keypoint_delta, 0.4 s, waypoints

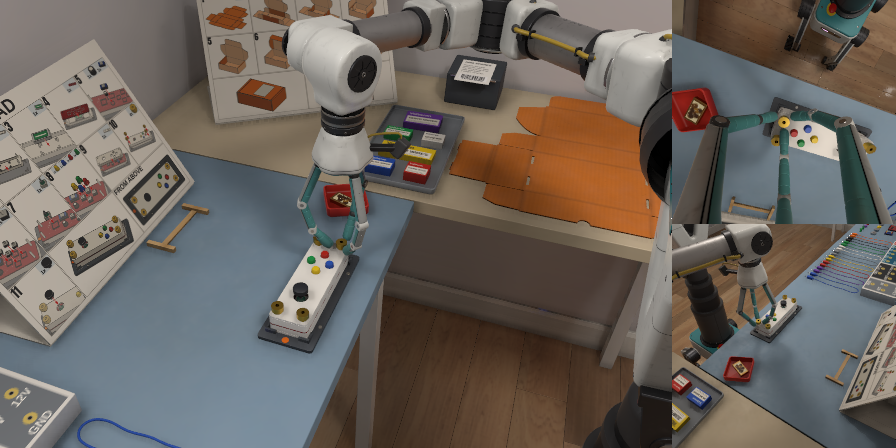R 11 618 738, 0 100 0, -51 0 -86, 23, tips 0 -18 199, 16 9 199, -15 9 199. Base. Camera 1470, 0 62 78, 100 -1 0

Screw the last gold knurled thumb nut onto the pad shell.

R500497500455499506546500497t500500500i500500500m499500500 B500500500
